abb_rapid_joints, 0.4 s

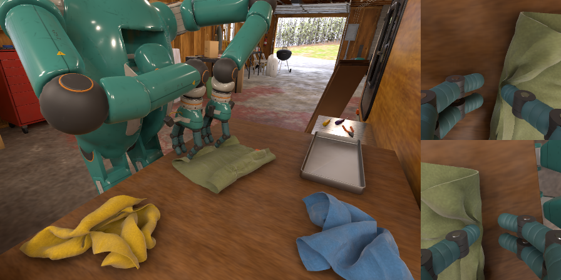R joints 64 31 -69 116 71 -96 -78, 277 -30 823, -14 0 -99, -98 14 14, 18, tips 0 -20 146, 12 15 147, -12 15 146. L joints 104 41 -115 118 -89 50 84, 304 87 821, -13 0 -99, 98 -14 -13, 17, tips 0 19 145, 12 -15 146, -12 -15 147. Torso joints 483. Base. Camera 655 -511 1138, -47 78 -41, 85 53 3
T_ROB_R: MoveAbsJ [63.5,31.2,-68.9,116.4,70.7,-95.9,-78.3], vmax, fine, tool0;
T_ROB_R: g_MoveTo 18.3;
T_ROB_R: Set_thumb [0.0,-20.0,145.8];
T_ROB_R: Set_index [11.5,15.4,146.6];
T_ROB_R: Set_middle [-11.5,15.3,146.5];
T_ROB_L: MoveAbsJ [103.8,40.7,-115.1,118.1,-88.5,49.7,83.8], vmax, fine, tool0;
T_ROB_L: g_MoveTo 17.3;
T_ROB_L: Set_thumb [0.0,19.2,145.5];
T_ROB_L: Set_index [11.5,-15.1,146.4];
T_ROB_L: Set_middle [-11.5,-15.3,146.5];
Set_torso [483.3];
Set_base [0.0,0.0,0.0];

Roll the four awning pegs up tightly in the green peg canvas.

T_ROB_R: MoveAbsJ [62.9,30.3,-69.7,118.6,70.2,-96.5,-75.3], vmax, fine, tool0;
T_ROB_R: Set_thumb [0.0,-18.9,144.9];
T_ROB_R: Set_index [11.5,18.3,146.6];
T_ROB_R: Set_middle [-11.5,18.1,146.7];
T_ROB_L: MoveAbsJ [103.8,41.1,-115.6,121.5,-90.9,49.2,87.4], vmax, fine, tool0;
T_ROB_L: g_MoveTo 18.2;
T_ROB_L: Set_thumb [0.0,19.1,145.5];
T_ROB_L: Set_index [11.5,-18.0,146.4];
T_ROB_L: Set_middle [-11.5,-18.2,146.5];
